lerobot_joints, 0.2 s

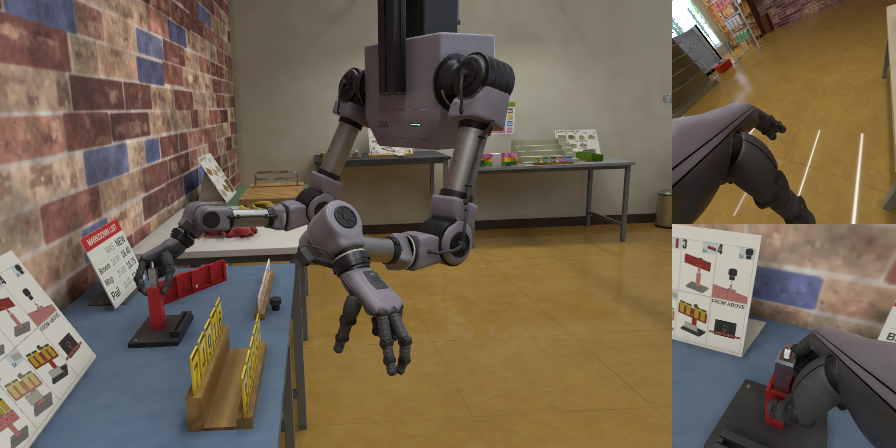R joints 18 8 79 10 -51 38, 627 -306 115, 25 41 -88, 86 -51 0, 29, tips 15 24 124, 22 67 125, 5 68 125, -12 42 56, -27 39 51. L joints 15 2 89 -37 -102 99, 478 397 160, 17 5 -98, 26 -97 0, 96, tips 15 12 123, 26 -105 124, 5 -106 125, -11 -40 66, -27 -38 59. Torso joints 549. Base. Camera 958 1079 551, -52 -83 -21, -84 54 -3
{"right_j1.pos": 17.9, "right_j2.pos": 7.7, "right_j3.pos": 78.6, "right_j4.pos": 10.4, "right_j5.pos": -51.0, "right_j6.pos": 37.8, "right_grip.pos": 30, "right_thumb_x.pos": 14.9, "right_thumb_y.pos": 23.7, "right_thumb_z.pos": 124.1, "right_index_x.pos": 22.3, "right_index_y.pos": 67.3, "right_index_z.pos": 125.3, "right_middle_x.pos": 5.0, "right_middle_y.pos": 67.5, "right_middle_z.pos": 124.9, "right_ring_x.pos": -11.7, "right_ring_y.pos": 41.8, "right_ring_z.pos": 56.3, "right_little_x.pos": -27.5, "right_little_y.pos": 39.0, "right_little_z.pos": 51.3, "left_j1.pos": 15.1, "left_j2.pos": 1.8, "left_j3.pos": 88.5, "left_j4.pos": -37.3, "left_j5.pos": -101.6, "left_j6.pos": 99.5, "left_grip.pos": 100, "left_thumb_x.pos": 15.0, "left_thumb_y.pos": 12.3, "left_thumb_z.pos": 123.0, "left_index_x.pos": 25.9, "left_index_y.pos": -105.4, "left_index_z.pos": 124.4, "left_middle_x.pos": 5.0, "left_middle_y.pos": -106.2, "left_middle_z.pos": 125.3, "left_ring_x.pos": -11.3, "left_ring_y.pos": -39.9, "left_ring_z.pos": 66.0, "left_little_x.pos": -27.0, "left_little_y.pos": -37.6, "left_little_z.pos": 59.5, "t1.pos": 548.9, "forward.pos": 0.0, "left.pos": 0.0, "turn_left.pos": 0.0}

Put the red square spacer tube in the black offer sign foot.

{"right_j1.pos": 17.4, "right_j2.pos": 8.9, "right_j3.pos": 81.2, "right_j4.pos": 11.2, "right_j5.pos": -53.2, "right_j6.pos": 38.1, "right_grip.pos": 34, "right_thumb_x.pos": 14.9, "right_thumb_y.pos": 20.7, "right_thumb_z.pos": 124.1, "right_index_x.pos": 22.3, "right_index_y.pos": 70.3, "right_index_z.pos": 125.3, "right_middle_x.pos": 5.0, "right_middle_y.pos": 70.5, "right_middle_z.pos": 124.9, "right_ring_x.pos": -11.7, "right_ring_y.pos": 41.3, "right_ring_z.pos": 56.2, "right_little_x.pos": -27.6, "right_little_y.pos": 38.4, "right_little_z.pos": 51.3, "left_j1.pos": 15.1, "left_j2.pos": 1.7, "left_j3.pos": 88.5, "left_j4.pos": -37.4, "left_j5.pos": -101.6, "left_j6.pos": 99.5, "left_grip.pos": 100, "left_thumb_x.pos": 15.0, "left_thumb_y.pos": 11.9, "left_thumb_z.pos": 123.1, "left_index_x.pos": 25.9, "left_index_y.pos": -105.4, "left_index_z.pos": 124.4, "left_middle_x.pos": 5.0, "left_middle_y.pos": -106.2, "left_middle_z.pos": 125.3, "left_ring_x.pos": -11.1, "left_ring_y.pos": -39.8, "left_ring_z.pos": 66.2, "left_little_x.pos": -26.8, "left_little_y.pos": -37.4, "left_little_z.pos": 59.8, "t1.pos": 549.0, "forward.pos": 0.0, "left.pos": -0.1, "turn_left.pos": 0.0}
